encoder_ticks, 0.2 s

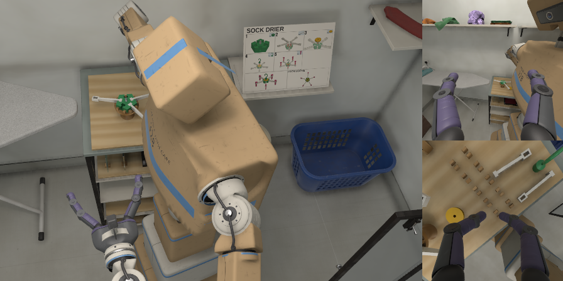R joints -11 74 -114 124 34 -56 -50, -158 -411 123, -25 -16 -96, -54 84 0, 23, tips 0 -20 145, 0 19 146. L joints 62 67 -33 127 -28 45 -169, 275 127 671, -12 -99 -7, -99 12 6, 126, tips 0 75 146, 0 -74 147. Torso joints 727. Base. Camera 343 622 1567, -31 -48 -82, -90 42 9
1922,2885,756,3457,2430,1411,1477,23,0,-20,145,0,19,146,2749,2809,1671,3491,1727,2559,130,126,0,75,146,0,-74,147,727,0,0,2048

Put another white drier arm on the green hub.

1891,2846,760,3407,2409,1444,1611,23,0,-20,145,0,20,146,2748,2809,1672,3491,1728,2559,130,126,0,75,146,0,-74,147,727,0,0,2048
